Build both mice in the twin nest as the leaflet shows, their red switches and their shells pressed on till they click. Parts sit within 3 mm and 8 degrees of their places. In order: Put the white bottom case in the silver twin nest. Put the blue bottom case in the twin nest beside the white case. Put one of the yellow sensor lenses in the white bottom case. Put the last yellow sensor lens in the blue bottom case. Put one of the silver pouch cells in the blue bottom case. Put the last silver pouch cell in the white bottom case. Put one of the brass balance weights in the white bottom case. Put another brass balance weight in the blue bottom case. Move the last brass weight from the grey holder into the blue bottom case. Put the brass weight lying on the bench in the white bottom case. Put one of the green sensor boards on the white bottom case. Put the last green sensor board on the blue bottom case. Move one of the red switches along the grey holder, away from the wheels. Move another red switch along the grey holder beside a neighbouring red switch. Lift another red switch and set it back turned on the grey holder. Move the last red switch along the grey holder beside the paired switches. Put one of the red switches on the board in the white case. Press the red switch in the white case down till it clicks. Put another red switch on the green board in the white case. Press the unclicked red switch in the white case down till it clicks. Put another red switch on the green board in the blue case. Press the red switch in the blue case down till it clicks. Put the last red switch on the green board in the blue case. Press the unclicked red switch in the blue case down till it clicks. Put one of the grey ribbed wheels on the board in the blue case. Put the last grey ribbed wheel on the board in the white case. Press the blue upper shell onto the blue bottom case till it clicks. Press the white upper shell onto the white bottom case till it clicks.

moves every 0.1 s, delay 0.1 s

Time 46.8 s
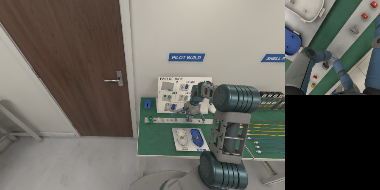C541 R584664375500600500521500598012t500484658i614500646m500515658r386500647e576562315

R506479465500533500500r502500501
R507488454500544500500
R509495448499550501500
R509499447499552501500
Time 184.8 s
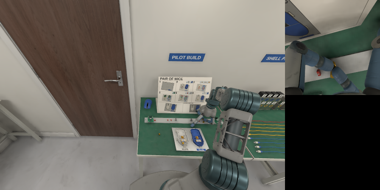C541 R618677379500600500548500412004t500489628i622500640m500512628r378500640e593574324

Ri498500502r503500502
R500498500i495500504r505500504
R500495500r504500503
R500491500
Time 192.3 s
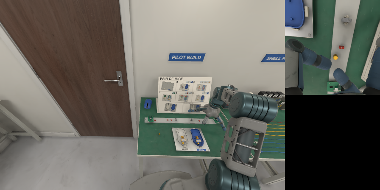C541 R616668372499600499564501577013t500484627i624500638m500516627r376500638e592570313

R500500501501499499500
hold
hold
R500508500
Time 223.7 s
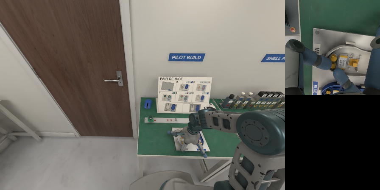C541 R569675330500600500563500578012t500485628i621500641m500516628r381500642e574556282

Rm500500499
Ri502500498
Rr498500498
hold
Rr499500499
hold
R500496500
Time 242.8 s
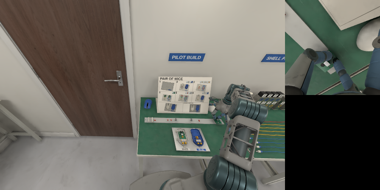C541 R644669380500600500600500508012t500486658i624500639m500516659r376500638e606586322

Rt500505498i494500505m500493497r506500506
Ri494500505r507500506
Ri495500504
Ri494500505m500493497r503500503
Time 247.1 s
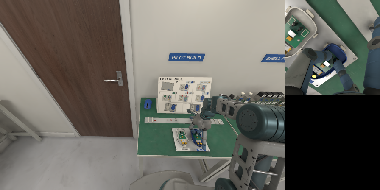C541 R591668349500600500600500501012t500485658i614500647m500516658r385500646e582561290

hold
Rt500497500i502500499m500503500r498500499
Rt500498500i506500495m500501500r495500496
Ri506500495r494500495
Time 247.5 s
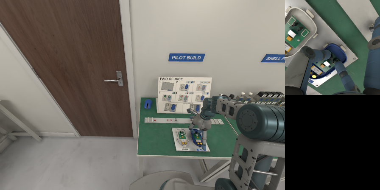C541 R591668349500600500600500501020t500481658i615500646m500520658r385500646e582561290

Ri506500495r494500495
Ri505500495r495500495
Ri504500496
hold
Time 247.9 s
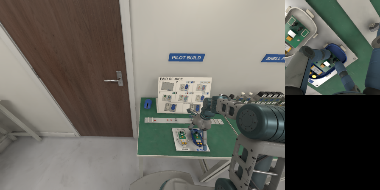C541 R591668349500600500600500501021t500480658i622500640m500520658r378500640e582561290

hold
R500491500i501500499r499500499
R500482500
R500481500
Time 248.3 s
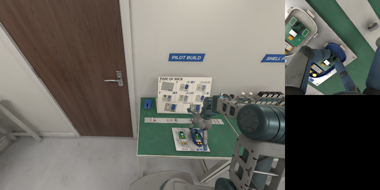C541 R591665349500600500600500501021t500480658i624500638m500520658r377500639e581561290

R500486500
R500493500
hold
hold
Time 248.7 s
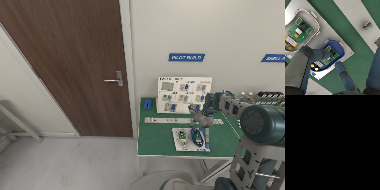C541 R591660349500600500600500501021t500480658i624500638m500520658r376500638e581559287

hold
Rt500496501m500503501
Rt500479506m500521506
Rt500453506m500547506
Rt500441500m500563500
Rt500449494m500554494
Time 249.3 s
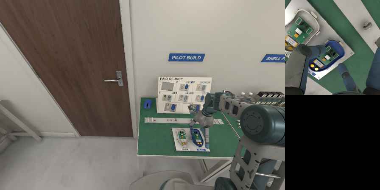C541 R591660349500600500600500501063t500458664i624500638m500539663r376500638e581559287

hold
hold
hold
hold
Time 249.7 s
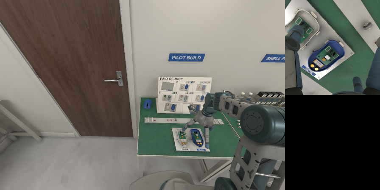C541 R591660349500600500600500501160t500408658i624500638m500591658r376500638e581559287

Rt500511500m500489500
hold
Rt500510499m500489499
Rt500510499m500490499
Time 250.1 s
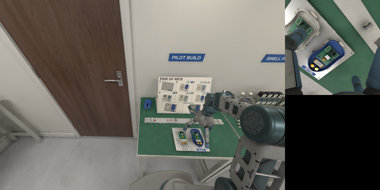C541 R591660349500600500600500501150t500416658i624500638m500585658r376500638e581559287

Rt500511500m500489500
Rt500512500m500488500
Rt500512500m500488500
Rt500511500m500489500
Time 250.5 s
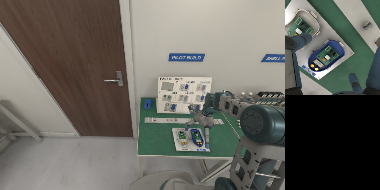C541 R591660349500600500600500501121t500431658i624500638m500570658r376500638e581559287

Rt500512500m500488500
Rt500512500m500488500
Rt500512500m500488500
Rt500512497m500488500
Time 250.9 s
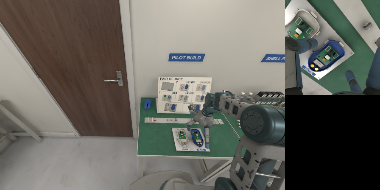C541 R591660349500600500600500501092t500446658i624500638m500557658r376500638e581559287

Rt500512486m500488493
Rt500511480m500488484
Rt500512475m500487475
Rt500511483m500488476
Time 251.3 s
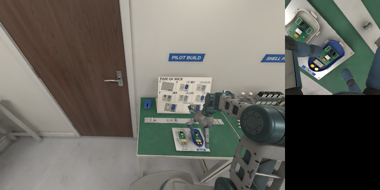C541 R591660349500600500600500501060t500462641i624500638m500541648r376500638e581559287

Rt500511491m500489484
Rt500509497m500490492
Rt500512499m500491497
Rt500506499m500488499
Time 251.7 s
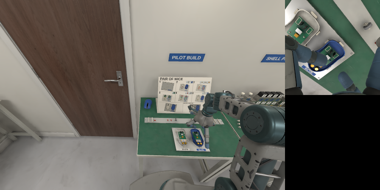C541 R591660349500600500600500501033t500475628i624500638m500528628r376500638e581559287

Rt500505500m500495500
Rt500502500m500495500
Rt500502499i499500501m500499499
Rt500502499i497500503m500497498r503500503
Rt500501499i500500501m500499499r500500499
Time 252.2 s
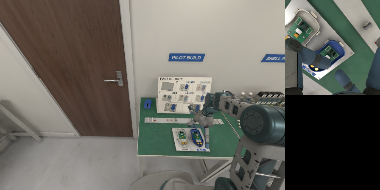C541 R591660349500600500600500501018t500482627i624500638m500519627r376500638e581559287

Rt500501499i496500503m500498498r502500502
Rt500499501i502500498m500499501r498500498
Ri502500498r499500499
hold
R503497504500496500500
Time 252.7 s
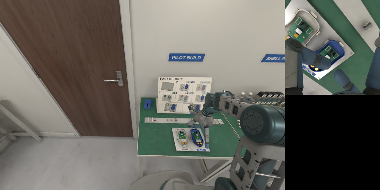C541 R591660349500600500600500501016t500483627i623500639m500518627r377500639e581559287

R507493511500486500500
R513492520500474500500
R519494529500463500500
R524498534500455500500
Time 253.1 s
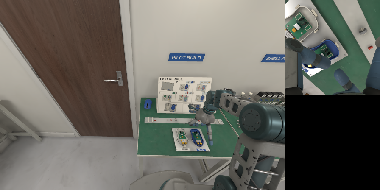C541 R594658353500600500598500521016t500482628i624500638m500518627r376500638e582560290

R525501537500452500500e512518531
R523505534500455499500e511521531
R520510529501461499500
R515515523501469499500
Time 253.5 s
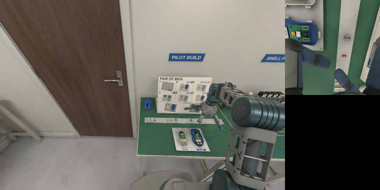C541 R604658368499600499563501577016t500482628i624500638m500518627r376500638e587567303

R511520516500478499500
R506521510500487500500
R503520505501494500500
R501515502
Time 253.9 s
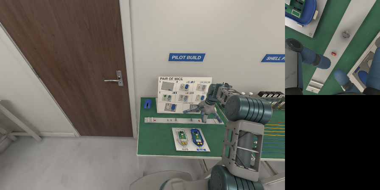C541 R610666375499600499533501594016t500482628i624500638m500518627r376500638e590573312

hold
hold
hold
hold
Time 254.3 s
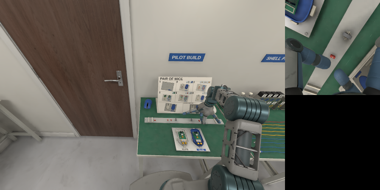C541 R610669376500600500531500595016t500482628i624500638m500518627r376500638e591574313

R500508500
R500516500500502500500
R499517500
R499513500500501500500
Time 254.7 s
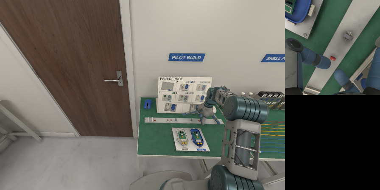C541 R610673376500600500532500595016t500482628i624500638m500518627r376500638e591575314

R500510500
R500508500
R500505500
hold
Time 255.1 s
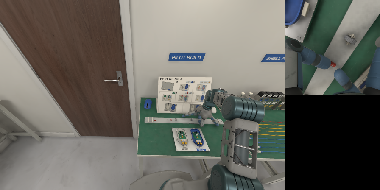C541 R610678376500600500533500594016t500482628i624500638m500518627r376500638e591577316

hold
Rt500505500m500495500
hold
Rt500505500m500495500
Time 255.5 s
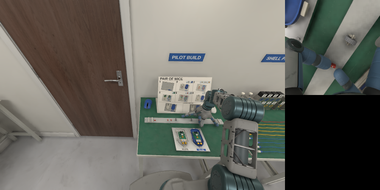C541 R610678376500600500533500594012t500485628i624500638m500515627r376500638e591577316

Rt500505500m500495500
Rt500505500m500495500
Rt500501499m500499499
Ri497500503m500498497r503500503
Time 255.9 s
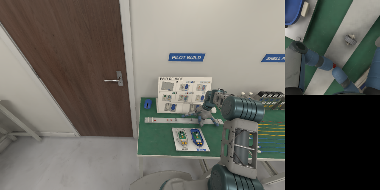C541 R610678376500600500533500594005t500489629i624500638m500512629r376500638e591577316

Ri495500504r504500504
Ri494500505
hold
hold
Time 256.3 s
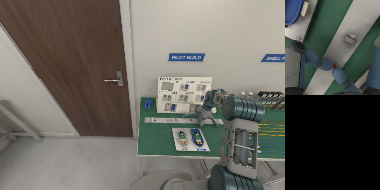C541 R610678376500600500533500594005t500488628i621500640m500512628r377500639e591577316

R500491500
R502480500500499500500i496500504m500499499
R510476498500492500500
R521478497500484500500i499500501e508498492
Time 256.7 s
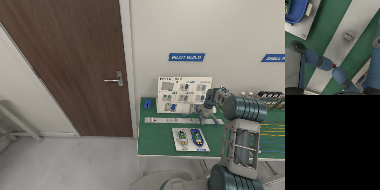C541 R611672376500600500531500595005t500488628i618500643m500512628r380500642e591575315

R534485495500475500500i501500499r500500499e515505494
R543492494500468500500i503500497e519508496
R546498493500465500500r499500499e521510499
R543502494500467499500e519512501
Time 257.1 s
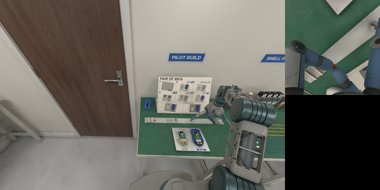C541 R626667374499600500492500600005t500488628i619500642m500512628r380500641e597576312

R534506495500473499500e516513502
R525509496500480499500i501500499
R515513498500488499500
R506514500500495500500
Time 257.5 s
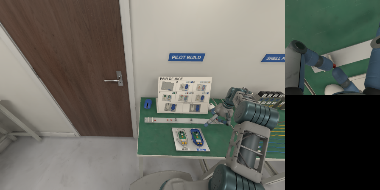C541 R639670372500600500457500590005t500488628i621500641m500512628r379500641e604582313

R501509500
R500503500500500499500
hold
hold
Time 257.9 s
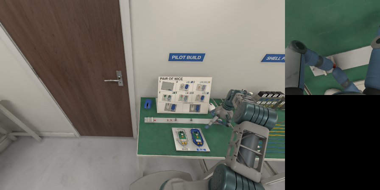C541 R640673372500600500454500589005t500488628i621500641m500512628r379500641e605584314

hold
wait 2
R500501500
R500502500
R500503500
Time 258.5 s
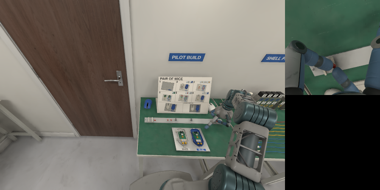C541 R640673372500600500454500589005t500488628i621500641m500512628r379500641e605583314

R500503500
R500504500
R500504500
R500504500
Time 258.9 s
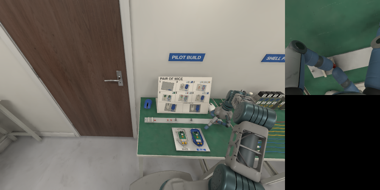C541 R640675372500600500454500589005t500488628i621500641m500512628r379500641e605584314

R500503500
R500502500
hold
hold
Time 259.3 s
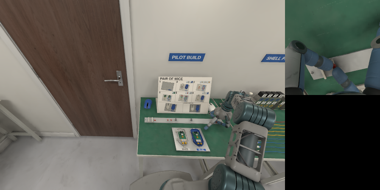C541 R640676372500600500454500589005t500488628i621500641m500512628r379500641e605585314

hold
Rt500500499m500500499
Rt500500501m500500501
Rt500498500m500502500
Rt500495500m500505500
Ri501500499r499500499
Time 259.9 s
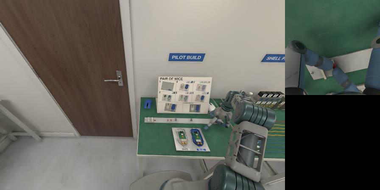C541 R640676372500600500455500589006t500488628i621500641m500513628r379500641e605585314

Ri502500498r498500498
hold
Rt500499500i502500498r498500498
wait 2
R496488500i501500499
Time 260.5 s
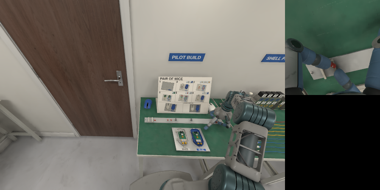C541 R640676372500600500454500589016t500483628i623500639m500517628r377500639e605585314

R491478500
R477477501500502500500
R463482503500503500500
R452490504500503500500e477485494
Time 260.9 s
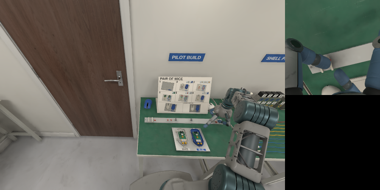C541 R636669372500600500456500590016t500482628i624500638m500517628r376500638e602580313

R446496504500504501500e477489494
R443499504500504501500
R443500504499504501500
R442500504499504501500
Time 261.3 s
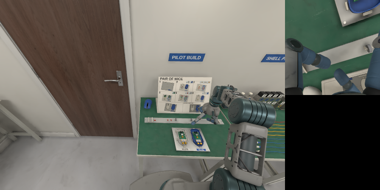C541 R613667374500600501461500592016t500482628i624500638m500517628r376500638e592574310

R443500504500504501500
R443500504500504500500
R443500504500504500500e476497502
R443500505500504501500e478501503
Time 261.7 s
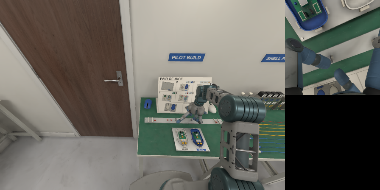C541 R589667375500600500467500594016t500482628i624500638m500517628r376500638e581570311

R445500504500504501500
R450501504500504500500
R456503503500503500500
R468506502500502501500
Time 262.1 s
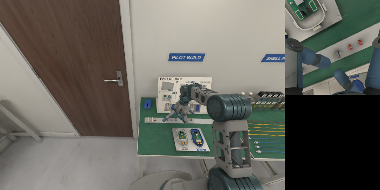C541 R566667377501600500473500596016t500482628i624500638m500517628r376500638e571570313

R480508501
R491506501
R497502500
R500500500
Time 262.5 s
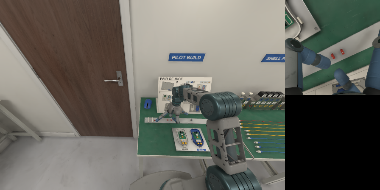C541 R556669378500600500475500597016t500482628i624500638m500517628r376500638e567570315

hold
R500501500
R500508500500501500500
R500516500
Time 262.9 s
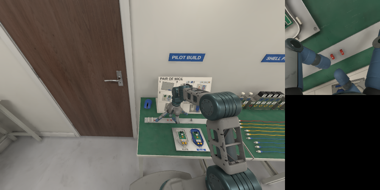C541 R555670378500600500475500597016t500482628i624500638m500517628r376500638e567570315

R500516500
R500513500
R500510499
R500508500
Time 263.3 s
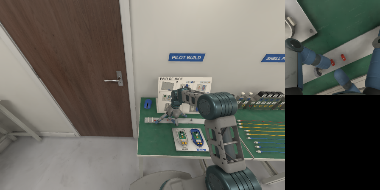C541 R555676378500600500476500597016t500482628i624500638m500517628r376500638e567572318

R500504500
hold
Rr499500499
hold
Rt500505500m500495500
hold
